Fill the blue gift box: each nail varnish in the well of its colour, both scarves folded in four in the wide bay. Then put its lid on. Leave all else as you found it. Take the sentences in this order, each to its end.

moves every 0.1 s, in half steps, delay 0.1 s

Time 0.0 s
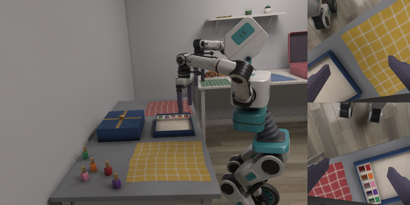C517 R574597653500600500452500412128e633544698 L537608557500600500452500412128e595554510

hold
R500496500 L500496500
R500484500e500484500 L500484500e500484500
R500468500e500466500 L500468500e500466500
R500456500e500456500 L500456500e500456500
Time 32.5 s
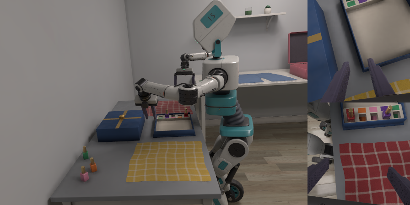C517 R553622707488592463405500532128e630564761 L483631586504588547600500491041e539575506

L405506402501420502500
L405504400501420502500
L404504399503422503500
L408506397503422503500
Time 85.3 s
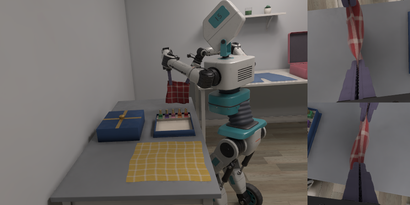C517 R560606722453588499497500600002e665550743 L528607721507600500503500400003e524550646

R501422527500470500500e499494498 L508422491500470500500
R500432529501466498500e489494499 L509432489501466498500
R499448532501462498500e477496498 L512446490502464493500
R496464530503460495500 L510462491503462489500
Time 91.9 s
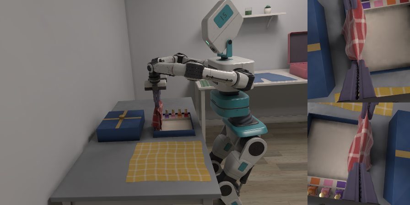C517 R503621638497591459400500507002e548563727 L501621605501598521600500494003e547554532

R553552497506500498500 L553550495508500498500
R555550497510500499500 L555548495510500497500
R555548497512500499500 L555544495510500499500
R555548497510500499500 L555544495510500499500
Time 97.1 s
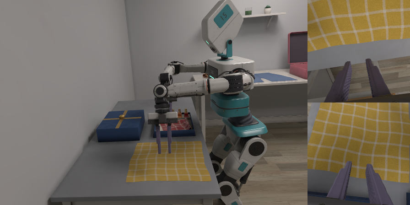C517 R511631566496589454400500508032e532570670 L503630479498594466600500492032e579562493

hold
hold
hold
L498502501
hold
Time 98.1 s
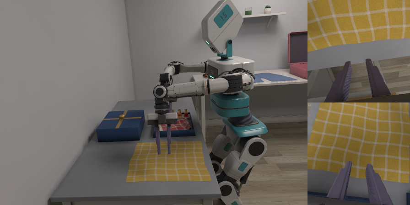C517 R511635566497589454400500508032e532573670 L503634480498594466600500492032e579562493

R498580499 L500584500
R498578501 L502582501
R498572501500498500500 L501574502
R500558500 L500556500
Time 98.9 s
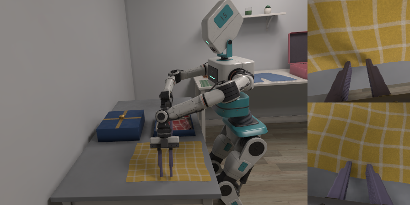C517 R510661566497589454400500507032e533586668 L504662480497594465600500492032e575571494

R501508502500500500500
R500506500 L502506499502500499500
hold
L501504498
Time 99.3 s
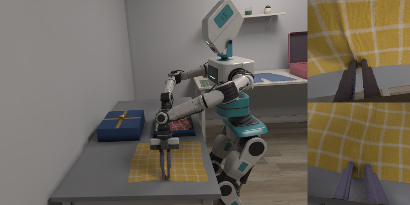C517 R510661566496588453400500507003e533586668 L504662480497594465600500492003e575571494

hold
hold
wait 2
R490480507 L492480500
R481454512 L483454507
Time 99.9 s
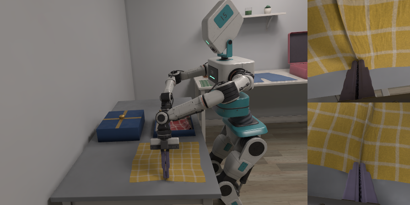C517 R510661566497588453400500507002e533586668 L503661480497594466600500492002e575571494

R473430514e496458514 L476430511
R471422517 L473420514
R470418517 L471418515
R471418517 L471418515e481464520
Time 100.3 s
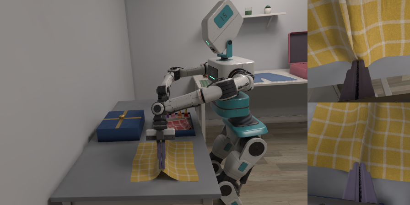C517 R503644569497588453400500507002e532577671 L497644484497594466600500492002e572566497

R471416515 L471418517
R469418515 L471418517498498501500
R469420515 L471420515
R471418515 L471418515
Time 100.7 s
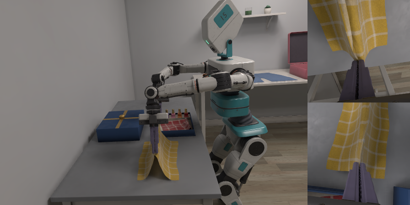C517 R498628572497588453400500507002e532569671 L492629487497594466600500493002e567559502

R471418515 L473418516
R473424514 L475422515502500499500
R491446511502498499500 L491448511512500499500
R512474507504500499500 L510478507523500500500
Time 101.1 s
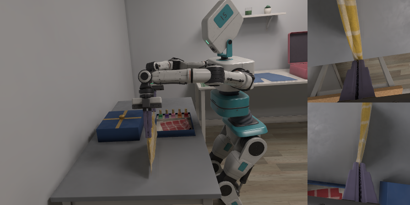C517 R492611575497588454400500507002e533562670 L486612490498595468600500493002e562554508

R534510501506500500500 L534514501533500499500
R548538499508500500500 L549540498541500497500
R555550497508500498500 L555552497543500496500
R555550497506500498500 L555550497541500497500
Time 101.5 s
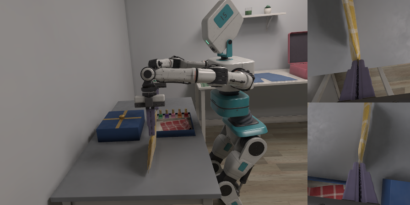C517 R500615575497591458400500507002e533562672 L494616490499600493600500493002e570558500

R555548497 L555548497530500497500
R553544495 L553546495518500497500
R551542496 L548542494512500499500
R549542498 L549542496512500499500
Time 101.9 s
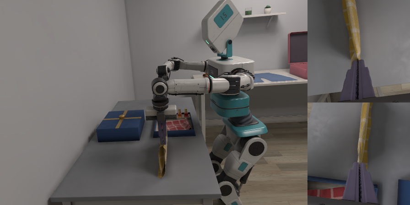C517 R511625575497591460400500507002e532564675 L506626490501599512600500493002e581565492

R551544498 L551542496512500499500
R551542496 L551542496512500499500
R551542496 L551542496514498498500
R551542498 L551542496514498498500
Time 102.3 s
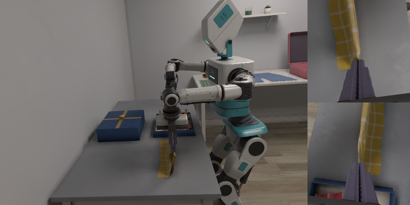C517 R522634574497591459400500507002e532567676 L517635489501598521600501493002e591570486

R551544498 L551542496512500499500
R549542496e500506492 L550542494512500499500
R549544496e501504487 L551540496512500499500
R551542498e501506487 L551542496512500499500
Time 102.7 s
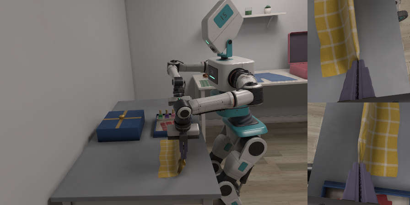C517 R533643573497591459400500507002e532569674 L528644488502595531600500494002e601574484

R551542498e500514485 L551542496512500499500
R551542496 L550540494512500499500
R551544498 L548540494512500499500
R549542498 L549540496512500499500
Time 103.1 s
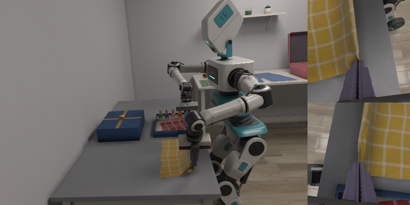C517 R544653573498591459400500507002e532572671 L539653487503592540600500493002e608576482

R545538497 L544536496510500499500
R537530498 L536530496508500500500
R520516498 L520516496
L506504498502500499500
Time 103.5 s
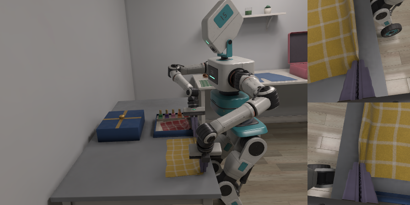C517 R553660572497591459400500507002e532576667 L547660487503589546600500493002e612578482

hold
hold
R501500502500500500520 L500500500500500500520
R501498502
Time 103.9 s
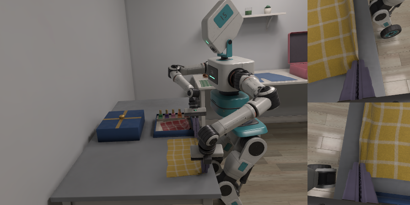C517 R554660572498591459400500507002e532576667 L548660487503588547600500493002e612578482

R500498500 L500498500
R498498501
R500498500 L500496500
R500492500 L500492500
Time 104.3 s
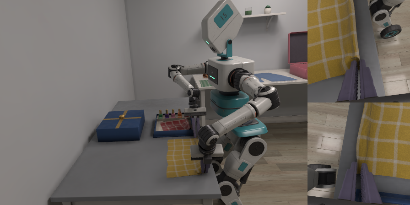C517 R553660572497591459400500507022e532575667 L548660487503588547600500493022e612577482

R498468501 L498470501
R491442505502498501534 L496446507500498500510
R471430521505488503500 L481432528500494500500
R444432537507478502500 L465434552500488500500
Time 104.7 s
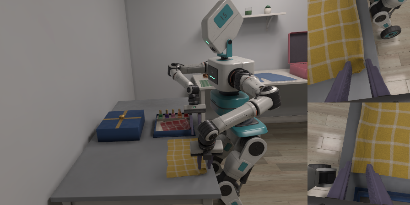C517 R552651573498592460400499505053e532569671 L547652488502589546600500495032e614577482

R416450555511470503500 L446452578500480500500
R400468566514464506500 L433474594500476500500
R395478570516460506500 L429484602502474499500
R394480572516458506500e501500518 L427486602502474499500e463488502
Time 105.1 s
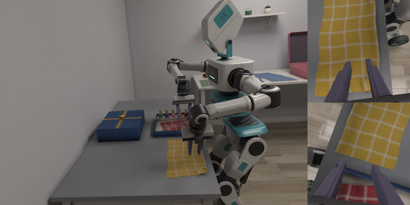C517 R533641585503595468402497482056e532566682 L534643505496589546600500509032e611576482

R392482573514458506500 L430486605502474501500e460486505
R392480573514460506500 L435484606501472502500e456488506
R392480573515460508500 L444486610500472500500e457488508
R391480571515460508500 L451484612502472501500e453486511
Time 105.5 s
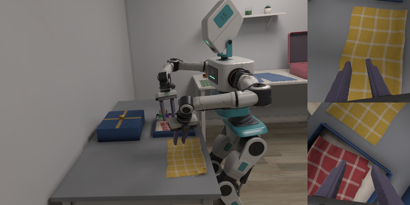C517 R510637601507598481412497453056e532566684 L520640528487589544596500529032e601573484

R393480570515460508500 L460484615502472501500e450482514
R399480567515462508500 L467484618501472502500
R417484553512470507500 L476484619501472502500
R442490537510480505500 L484484619502470501500
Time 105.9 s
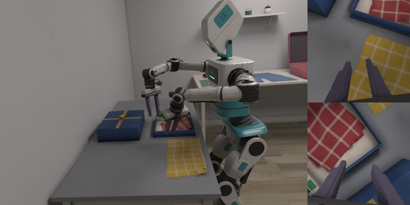C517 R486632617507600493430500428056e532566677 L511636556476589539586501550032e589569488

R470496519506488505500 L491484619502470499500
L493484621502472499500e422466547
R498500501 L496484618502474499500e421460558
L498486609502474501500
